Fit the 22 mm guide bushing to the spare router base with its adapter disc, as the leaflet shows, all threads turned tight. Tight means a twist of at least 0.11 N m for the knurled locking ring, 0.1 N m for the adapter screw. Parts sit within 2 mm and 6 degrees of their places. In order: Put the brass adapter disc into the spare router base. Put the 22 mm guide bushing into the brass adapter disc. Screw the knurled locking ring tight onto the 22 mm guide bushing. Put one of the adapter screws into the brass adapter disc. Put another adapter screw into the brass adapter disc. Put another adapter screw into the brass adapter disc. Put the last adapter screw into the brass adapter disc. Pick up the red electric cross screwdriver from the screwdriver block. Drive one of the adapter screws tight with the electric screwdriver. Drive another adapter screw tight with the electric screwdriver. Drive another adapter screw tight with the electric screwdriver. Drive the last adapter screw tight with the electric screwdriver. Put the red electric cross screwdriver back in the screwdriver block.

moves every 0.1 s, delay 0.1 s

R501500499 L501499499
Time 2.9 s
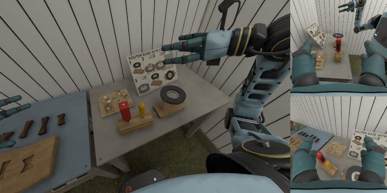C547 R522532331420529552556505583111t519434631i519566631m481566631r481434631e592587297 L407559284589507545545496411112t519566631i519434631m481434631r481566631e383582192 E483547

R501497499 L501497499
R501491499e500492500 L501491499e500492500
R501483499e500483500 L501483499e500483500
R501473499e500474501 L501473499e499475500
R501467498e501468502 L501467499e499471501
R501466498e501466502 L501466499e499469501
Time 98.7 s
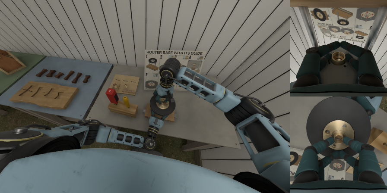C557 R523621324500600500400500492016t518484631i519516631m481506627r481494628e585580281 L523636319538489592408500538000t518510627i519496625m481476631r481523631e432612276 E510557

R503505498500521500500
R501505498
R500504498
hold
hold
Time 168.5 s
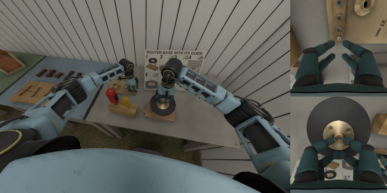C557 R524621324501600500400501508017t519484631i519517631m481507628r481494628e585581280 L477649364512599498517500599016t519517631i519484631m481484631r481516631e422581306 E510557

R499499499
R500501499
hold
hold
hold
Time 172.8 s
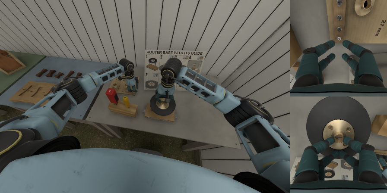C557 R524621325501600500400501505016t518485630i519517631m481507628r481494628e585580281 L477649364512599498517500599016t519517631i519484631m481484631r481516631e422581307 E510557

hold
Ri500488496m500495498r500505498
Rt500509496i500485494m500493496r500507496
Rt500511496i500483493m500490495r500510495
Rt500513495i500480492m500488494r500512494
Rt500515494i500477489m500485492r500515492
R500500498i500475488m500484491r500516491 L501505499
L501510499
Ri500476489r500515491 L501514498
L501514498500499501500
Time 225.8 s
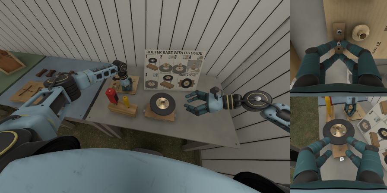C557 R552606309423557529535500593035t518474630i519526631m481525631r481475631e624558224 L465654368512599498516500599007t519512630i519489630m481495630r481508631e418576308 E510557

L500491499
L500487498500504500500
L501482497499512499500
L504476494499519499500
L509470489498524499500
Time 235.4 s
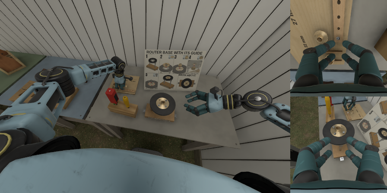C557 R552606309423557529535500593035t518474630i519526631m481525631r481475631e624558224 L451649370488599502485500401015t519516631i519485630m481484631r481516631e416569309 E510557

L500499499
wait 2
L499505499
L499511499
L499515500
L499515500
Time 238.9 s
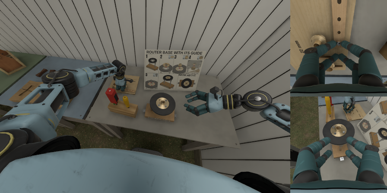C557 R552606309423557529535500593035t518474630i519526631m481525631r481475631e624558224 L451655370489599502484500401009t518513630i519488630m481493630r481507630e418572309 E510557

hold
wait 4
L499499499
hold
hold
L499499499
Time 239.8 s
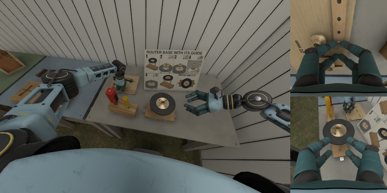C557 R552606309423557529535500593035t518474630i519526631m481525631r481475631e624558224 L451655370489599502484500401009t518513630i519488630m481493630r481507630e418572309 E510557

L499498499
hold
L499497499
hold
hold
L500498499
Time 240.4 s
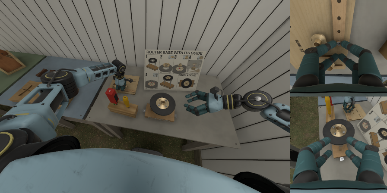C557 R552606309423557529535500593035t518474630i519526631m481525631r481475631e624558224 L450655370488599502484500401009t518513630i519488630m481493630r481507630e418572309 E510557

hold
hold
hold
hold
L499498499
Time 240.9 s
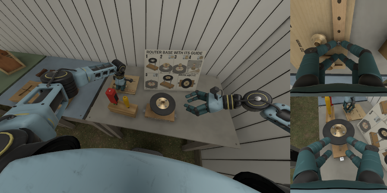C557 R552606309423557529535500593035t518474630i519526631m481525631r481475631e624558224 L451654370488599502484500401009t518513630i519488630m481493630r481507630e418572309 E510557

L499496499
L499494499
L500492499
L500489499
L502482497500501500500
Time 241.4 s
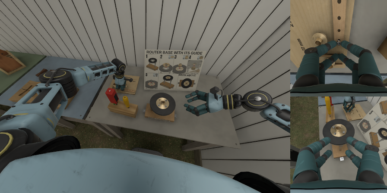C557 R552606309423557529535500593035t518474630i519526631m481525631r481475631e624558224 L451652370489599502484500401009t518513630i519488630m481493630r481507630e417571309 E510557

L505473495500503500500
L514464489500504500500
L523458483500505500500
L532453477500505500500
L538450473500505500500
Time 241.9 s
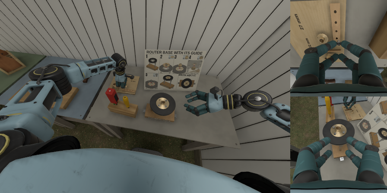C557 R552606309423557529535500594035t518474630i519526631m481525631r481475631e624558224 L457639366489599503479500402009t518513630i519488630m481493630r481507630e413565309 E510557

L541448471499505500500
L543448470499505500500
L545450469499505500500
L547454467499505500500
L551462465499506500500
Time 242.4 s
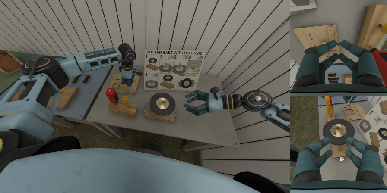C557 R552606309423557529535500594035t518474630i519526631m481525631r481475631e624558224 L473620355489599503472500404009t518513630i519488630m481493630r481507630e415559312 E510557

L554470462499506500500e530487511
L558480460499506500500
L559489459500505500500
L560496459500505500500
L559502459500505500500
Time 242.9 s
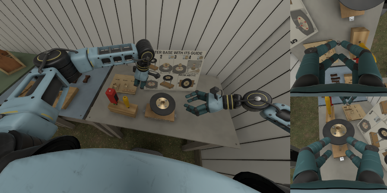C557 R551606309423557529535500593035t518474630i519526631m481525631r481475631e624558224 L496612340488599504465500406009t518513630i519488630m481493630r481507630e429556316 E510557

L553508462499505499500
L545513467499505499500
L534516475500505499500
L524515482500505499500
L514511489500504499500
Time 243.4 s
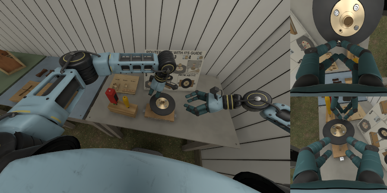C557 R551606309423557529535500593035t518474630i519526631m481525631r481475631e624558224 L513617328489599504459499409009t518513630i519488630m481493630r481507630e443558316 E510557

hold
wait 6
L498499499
hold
hold
hold
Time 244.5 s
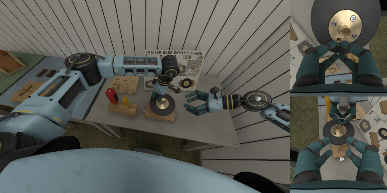C557 R551606309423557529535500593035t518474630i519526631m481525631r481475631e624558224 L515618327489599504457499410009t518513630i519488630m481493630r481507630e445559316 E510557

L498502499
L498504500500500499500
L498506500
L499506500500500498500
L499505499
L499504499
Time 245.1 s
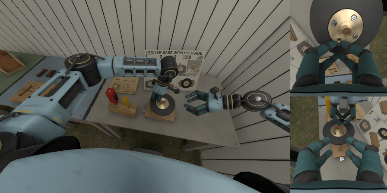C557 R551606309423557529535500593035t518474630i519526631m481525631r481475631e624558224 L515620327491599504457500410009t518513630i519488630m481493630r481507630e444560316 E510557

hold
hold
hold
hold
Li500501500m500502499r500498499
Li500499500m500499500r500500501
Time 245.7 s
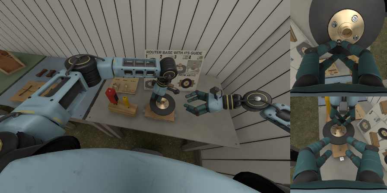C557 R551606309423557529535500593035t518474630i519526631m481525631r481475631e624558224 L515621327491600504457500410009t518513630i519488630m481493630r481507630e444560316 E510557

Lt500502500i500498500m500498500r500502500
Lt500505500i500496500m500496500r500504500
Lt500511501i500489501m500485501r500515500
Lt500523501i500477501m500473500r500527500
Lt500524501i500475501m500470500r500530500
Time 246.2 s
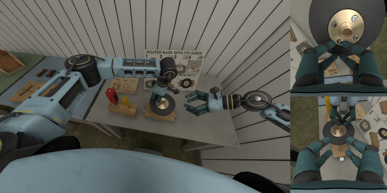C557 R551606309423557529535500593035t518474630i519526631m481525631r481475631e624558224 L515621327491600504457500410023t518520630i519481630m481485631r481515631e444560316 E510557

Lr500522500
hold
hold
hold
hold
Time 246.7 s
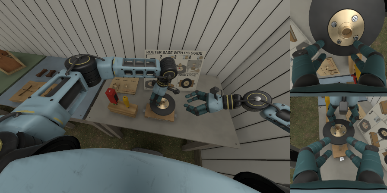C557 R551606309423557529535500593035t518474630i519526631m481525631r481475631e624558224 L515621327491600504457500410067t518541631i519459631m481459631r481541631e444560316 E510557

Li500499500r500501500
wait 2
L499499499
L499497499
L499493499
L498486499498501497500
L496478499495502493500
L488471501493503488500
L476467502491503485500
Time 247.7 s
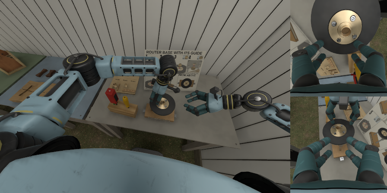C557 R551606309423557529535500593035t518474630i519526631m481525631r481475631e623558224 L515616327495600502456499410067t518541631i519459631m481459631r481541631e440559316 E510557

L462466504491504484500
L450469504490504483500
L441472505490504483500
L436476505490504483500
L435479505490504484500
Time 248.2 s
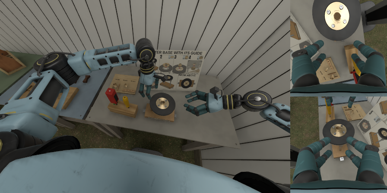C557 R551606309423557529535500594035t518474630i519526631m481525631r481475631e624558224 L500604329517598489451499413067t518541631i519459631m481459631r481541631e414559311 E510557

L434481505490504484500
L433483504490504484500
L433485504489504484500
L432487504490504484500
L432489504490504483500
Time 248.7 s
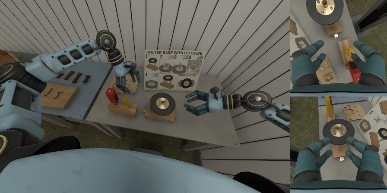C557 R552606309423557529535500593035t518474630i519526631m481525631r481475631e624558224 L475597331537590475446499416067t518541631i519459631m481459631r481541631e393559297 E510557

L436492504491503485500
L444496503492501487500e480505474
L453498502494500490500e490524480
L456502501495497492500e497541481
L452509501496492494500e500552476
